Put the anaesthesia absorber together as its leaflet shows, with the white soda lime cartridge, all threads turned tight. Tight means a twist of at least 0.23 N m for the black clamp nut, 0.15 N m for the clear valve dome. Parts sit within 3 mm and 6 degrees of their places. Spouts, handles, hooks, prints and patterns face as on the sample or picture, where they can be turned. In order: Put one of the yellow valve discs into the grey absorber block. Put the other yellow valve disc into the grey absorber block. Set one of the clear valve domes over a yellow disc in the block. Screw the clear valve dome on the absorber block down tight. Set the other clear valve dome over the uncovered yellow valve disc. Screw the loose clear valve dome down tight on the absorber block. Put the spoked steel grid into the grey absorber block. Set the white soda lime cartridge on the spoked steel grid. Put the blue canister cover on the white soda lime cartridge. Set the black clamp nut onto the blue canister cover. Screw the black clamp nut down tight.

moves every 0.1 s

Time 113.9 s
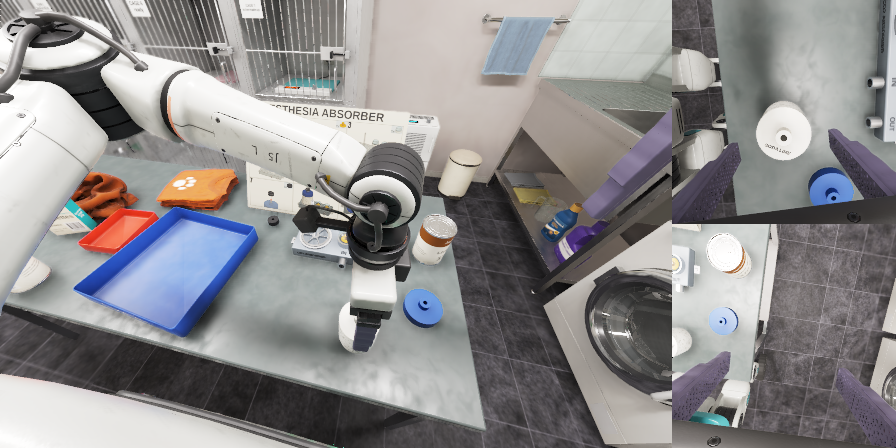C546 R591543297500600500598500479128e611481225 L510596294500600500512500599107e440513314

hold
L499509500
L499518500
L500523500
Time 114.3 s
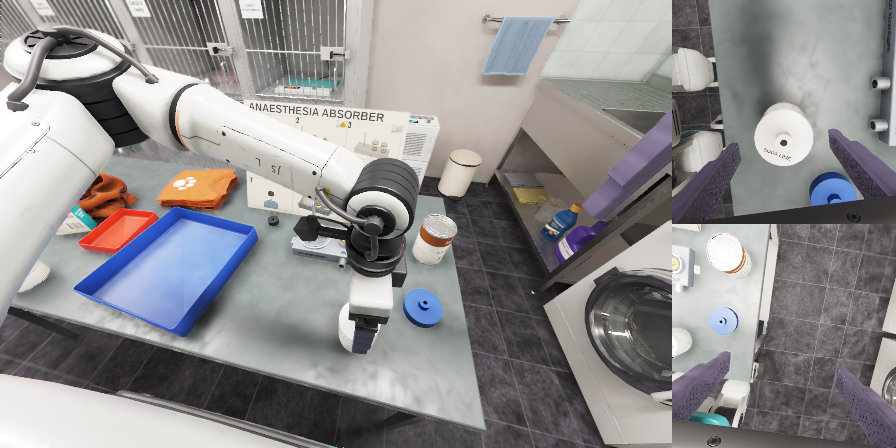C546 R591543297500600500598500479128e611481225 L510602294500600500512500599107e440515315

L500525500
L500526500
L500525500
L500521500
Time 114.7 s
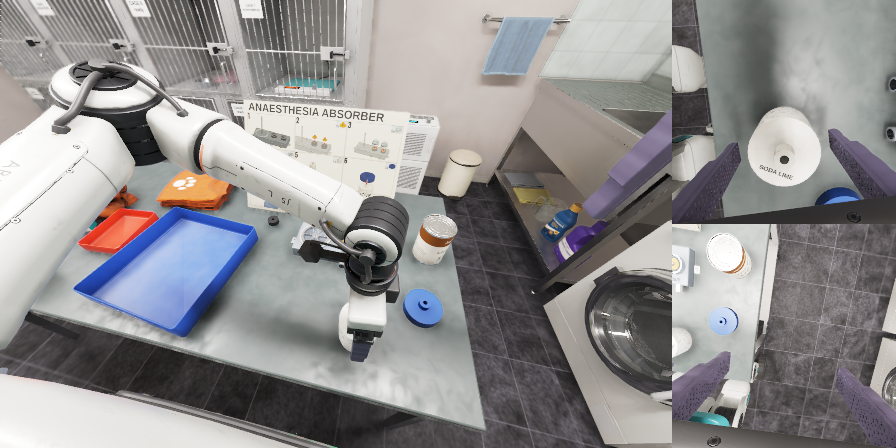C546 R591543297500600500598500479128e611481225 L510613294500600500512500599107e442521316

L501516501
L500508500
L500502500
hold
L500500500500500500460
L500500500500500500460
L500500500500500500460
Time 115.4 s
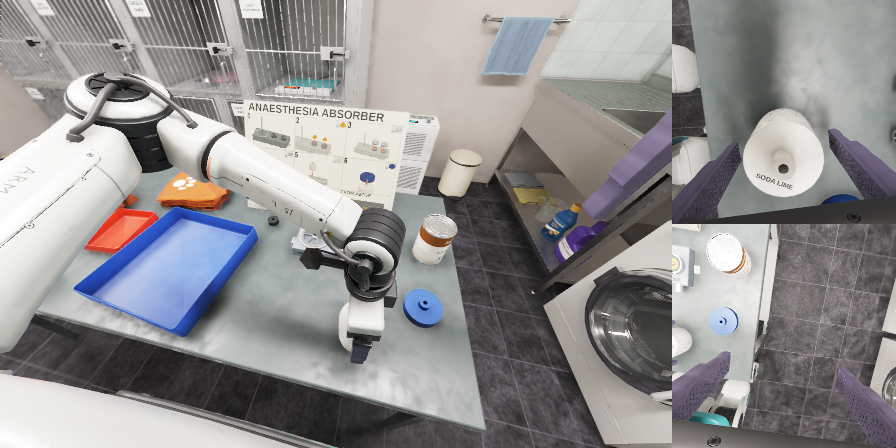C546 R591543297500600500598500479128e611481225 L510616295500600500512500599107e443524316

hold
hold
L500500500500500500473
hold
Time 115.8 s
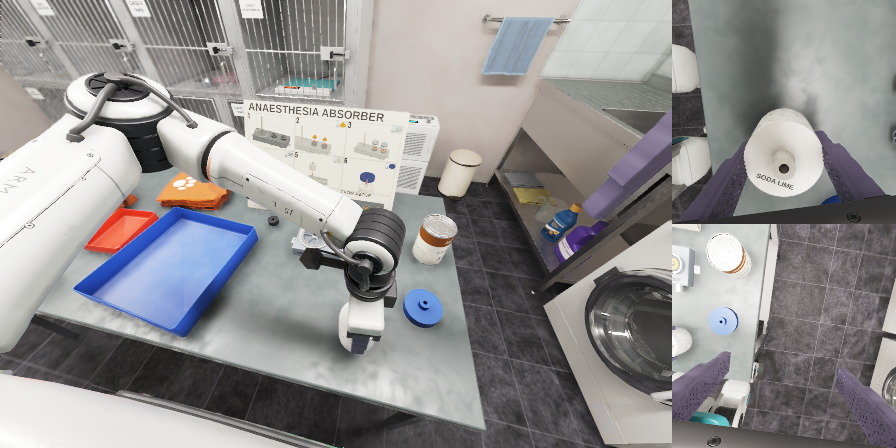C546 R591543297500600500598500479128e611481225 L510616295500600500512500599075e443524316

hold
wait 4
L500487500
L499473502500502500500
L494464515500508500500
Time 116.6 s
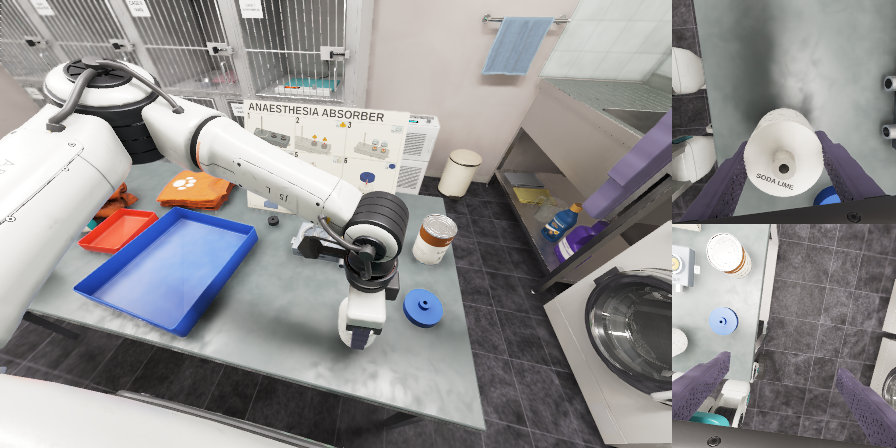C546 R591543297500600500598500479128e611481225 L510610295500600500513500599075e441521316

L488460529500515500500
L484460538500520500500e471484495
L483463541500523500500e473486494
L483465543500526500500
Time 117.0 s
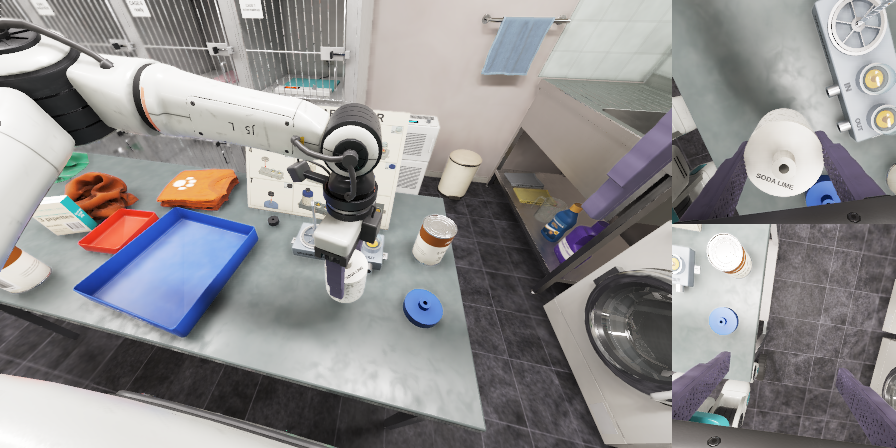C546 R591543297500600500598500479128e611481225 L503591313501600500545500589075e429514314

L482466543501527500500
L481467544501528500500
L481469545501528501500
L481471546501527501500
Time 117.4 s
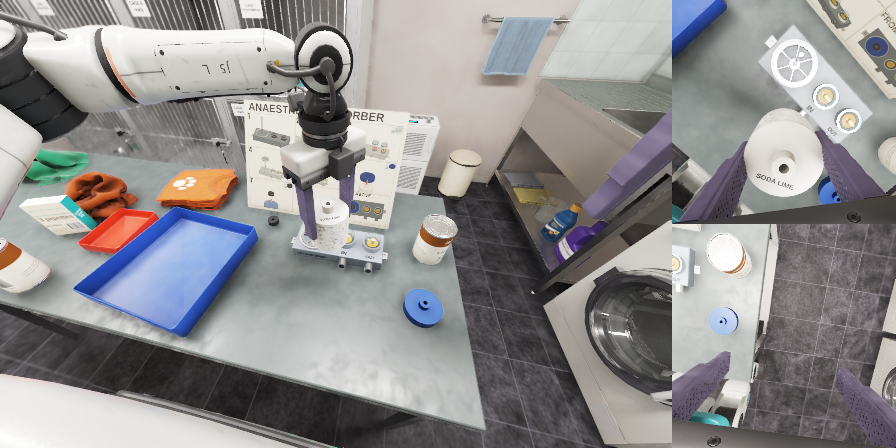C546 R591543297500600500598500479128e611481225 L494577332500600500578500563075e422513312

L481473547501526500500
L481477547501523500500
L481483545501519501500
L488497531501513501500
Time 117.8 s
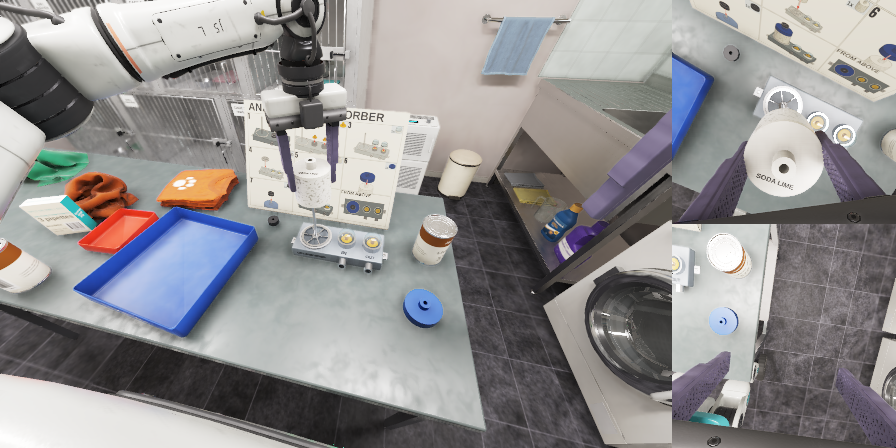C546 R591543297500600500598500479128e611481225 L486568352501600500594500535075e423513312

L495509515501507500500
L498510506
L499505502501501500500
L500502501
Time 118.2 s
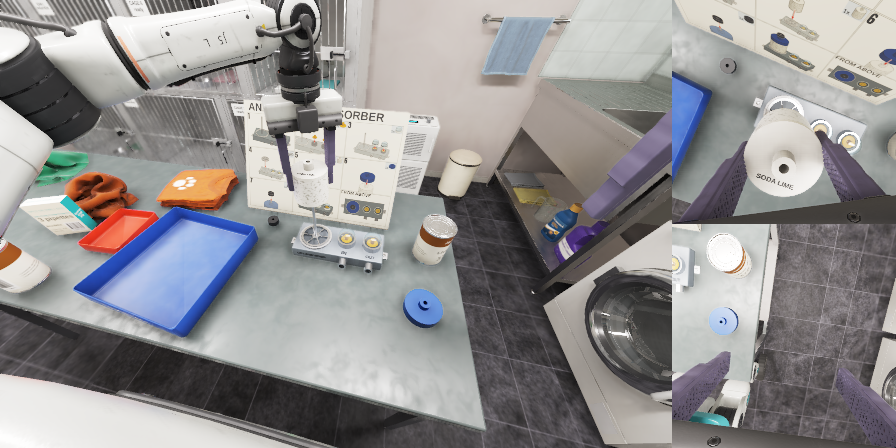C546 R591543297500600500598500479128e611481225 L485572355501600501595499531075e423515313

hold
hold
hold
L501505499
L501510499
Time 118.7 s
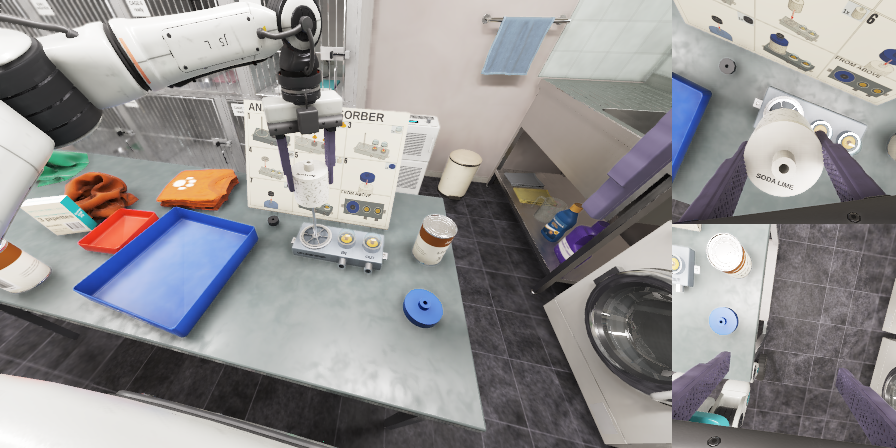C546 R591543297500600500598500479128e611481225 L485572355501600501595499531075e423515313

L500511500
L500508500
hold
hold
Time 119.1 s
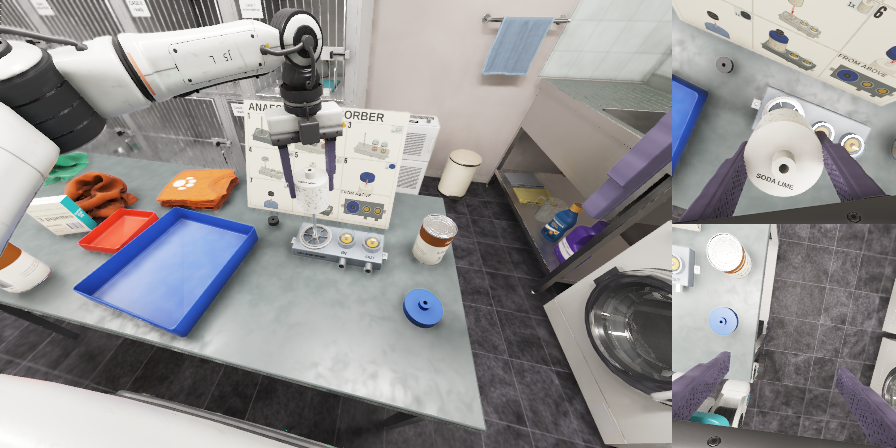C546 R591543297500600500598500479128e611481225 L485577355500600501595499531075e422517313

hold
hold
L500509500
L500520500e499504501
L500528500e499509502
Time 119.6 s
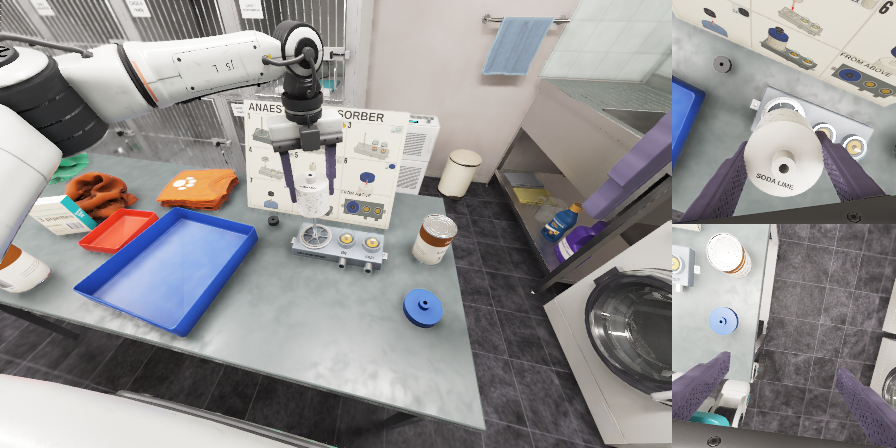C546 R591543297500600500598500479128e611481225 L485581355500600500595500531075e422518313

L500531500500500500500e499514503
L499533500e499515503
L500533500
L500531500
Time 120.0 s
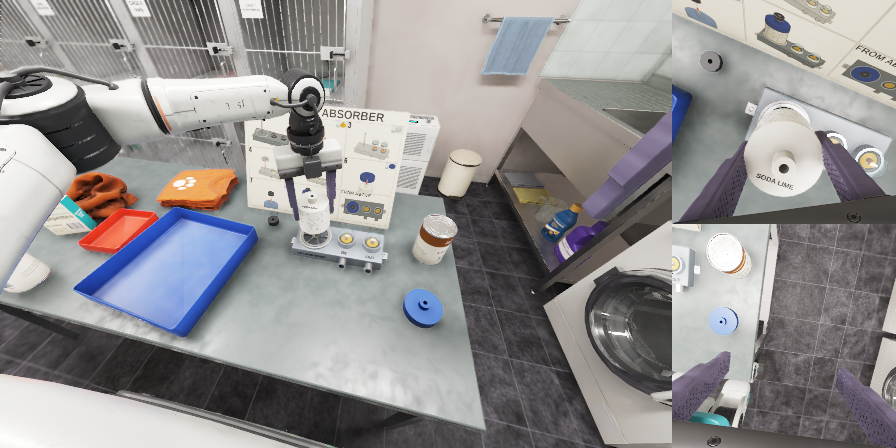C546 R591543297500600500598500479128e611481225 L485596355500600500595500531075e422525315

L500527499
L500519500
L500512500
L500505500
